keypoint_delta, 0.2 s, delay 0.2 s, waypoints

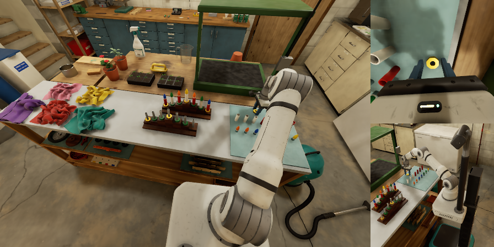R 485 685 651, -1 100 1, 3 -1 100, 46. Base. Camera 707, 0 79 62, 100 0 0

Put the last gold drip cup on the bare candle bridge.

R499500501502500538499501458 B501500500
